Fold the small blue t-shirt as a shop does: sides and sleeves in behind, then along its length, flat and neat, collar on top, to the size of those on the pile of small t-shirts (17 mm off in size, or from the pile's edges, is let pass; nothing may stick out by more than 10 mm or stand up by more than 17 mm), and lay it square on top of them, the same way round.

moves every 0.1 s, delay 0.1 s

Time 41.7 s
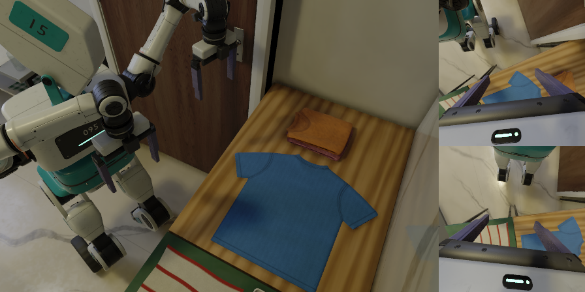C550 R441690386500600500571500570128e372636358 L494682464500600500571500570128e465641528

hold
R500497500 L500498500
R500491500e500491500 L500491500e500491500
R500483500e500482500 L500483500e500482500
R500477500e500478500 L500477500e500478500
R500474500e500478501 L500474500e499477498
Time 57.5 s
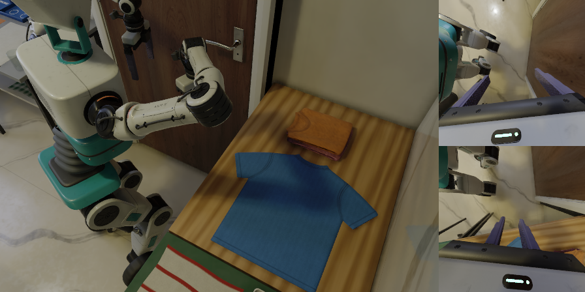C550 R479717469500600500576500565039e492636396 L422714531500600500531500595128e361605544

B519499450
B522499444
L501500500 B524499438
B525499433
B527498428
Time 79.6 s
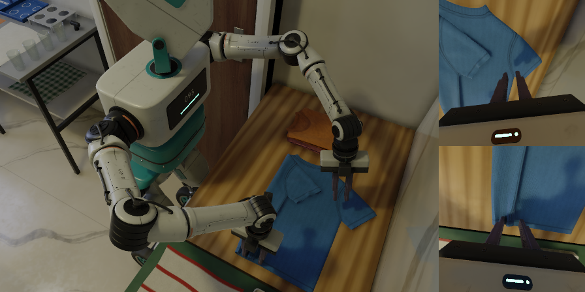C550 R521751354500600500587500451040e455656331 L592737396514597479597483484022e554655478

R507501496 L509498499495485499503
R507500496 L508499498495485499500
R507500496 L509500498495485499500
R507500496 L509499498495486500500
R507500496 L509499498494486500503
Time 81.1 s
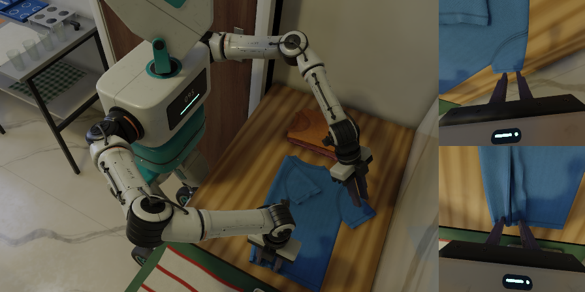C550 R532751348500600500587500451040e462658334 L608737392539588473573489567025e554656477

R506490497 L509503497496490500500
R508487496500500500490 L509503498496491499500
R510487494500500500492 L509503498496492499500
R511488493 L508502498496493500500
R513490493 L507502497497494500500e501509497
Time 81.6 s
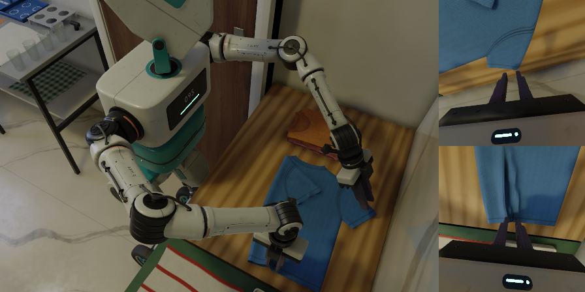C550 R536745346500600500587500451020e464657336 L613738391544586473559495580025e553658475

R514492493 L506503498498495500500
R515493492 L505503499498496500500
R516494492 L505502498498496500500
R517496491 L504502498498497500500
R516498491 L503501499498498500500
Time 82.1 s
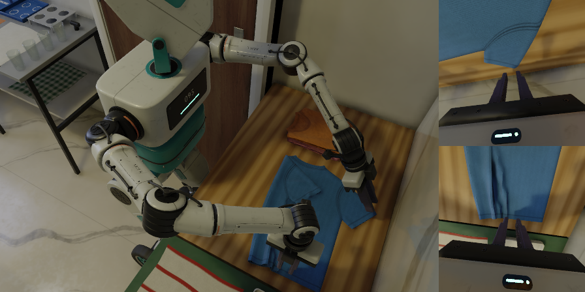C550 R544740341500600500587500451022e470658340 L616739390546585474551499586025e553662473

R514498492 L503501500499498500500
R510499495 L503501500
R505500497
L500500499
hold
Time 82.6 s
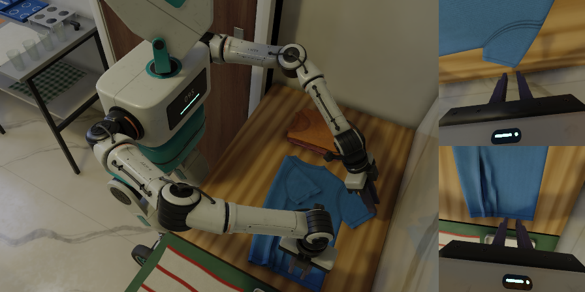C550 R550740338500600500587500451022e476661344 L617740389547584474549500587025e553663472

hold
R496500502499500499497
R491500505499500499496
R485500508499500498500
R481501511499500498500e479488487
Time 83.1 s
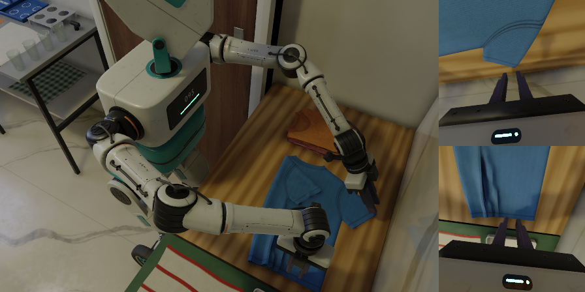C550 R548740339501600499587499451022e473659342 L617740389547584473549500587025e553663472

R478501513500500498497e479487488
R477501514500500499497
R477502513499500499500
R479504512
R481504511500500499500
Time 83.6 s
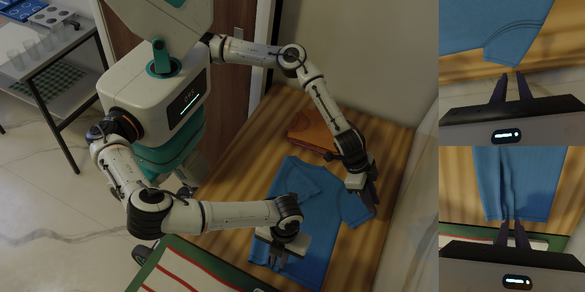C550 R536740346505600497587494451015e462653335 L617740389547584473549500587025e553663472

R483505510500500499497
R485506509
R487507508
R489509507
R491510505
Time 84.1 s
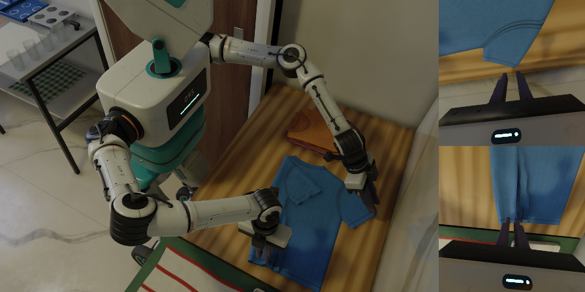C550 R527743351507600496587492451012e455652332 L617740389547584473549500587025e553663472

R494511504
R496510503
R497508501500500500500
R499506500
R500504500
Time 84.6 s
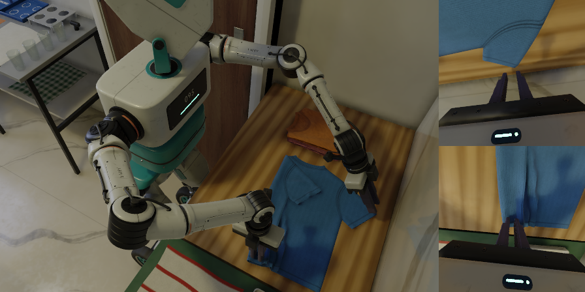C550 R524748353506600496587493451012e454654331 L617740389547584473549500587025e553663472

hold
hold
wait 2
R500501500
hold
R500501500
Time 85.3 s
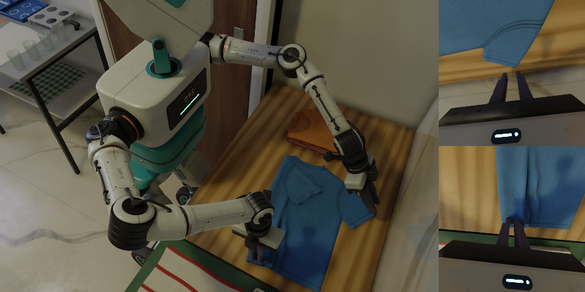C550 R524750353506600496587493451012e454655331 L617740389547584473549500587025e553663472

R500501500
hold
R500501500
hold
R500501500500500500504
R499501501
R498501502500500500508
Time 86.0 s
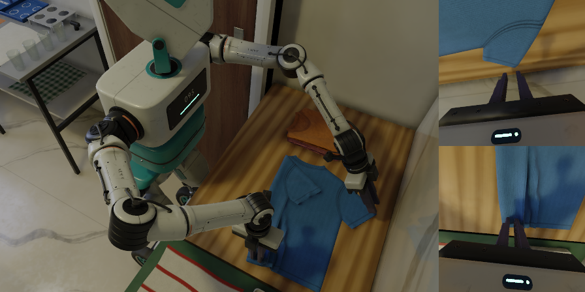C550 R524751353506600496587493451012e454655331 L617740389547584473549500587025e553663472

R498501502
R498501502500500500504
R498501501
R498501501500500500504
R498502502
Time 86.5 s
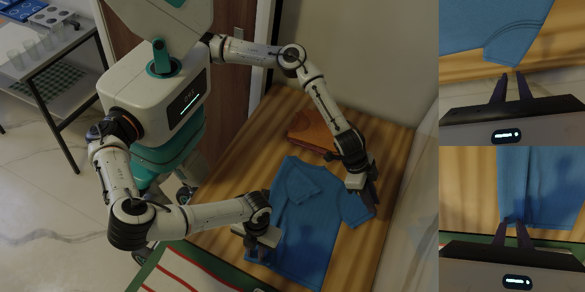C550 R523751354507600496587492451027e454655331 L617740389547584473549500587025e553663472

R498502502500500500504
R497502502
R497502502500500500504
R497502502
R497502502500500501505
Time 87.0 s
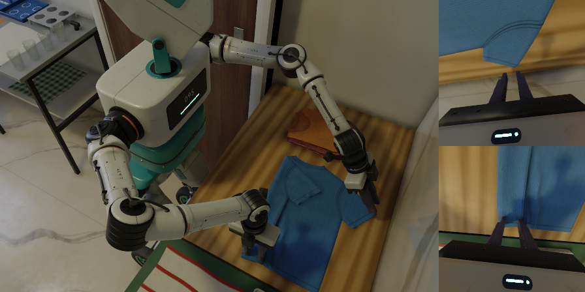C550 R522751355507600496587492451034e453655331 L617740389547584473549500587025e553663472

R497502502
R498502503500500500504
R497502503
R497503502501500500504
R497502502
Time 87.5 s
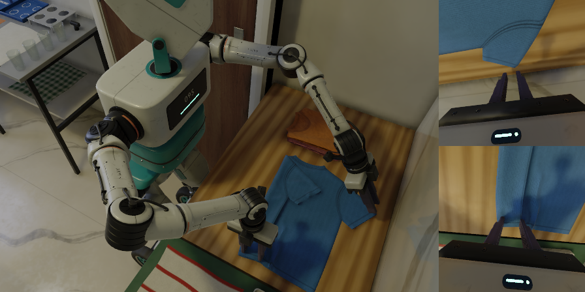C550 R521751356507600496587492451046e453654331 L617740389547584473549500587025e553663472

R497502502500500500504
R497503502
R498503502500500501504
R497503502
R497503502500500500505
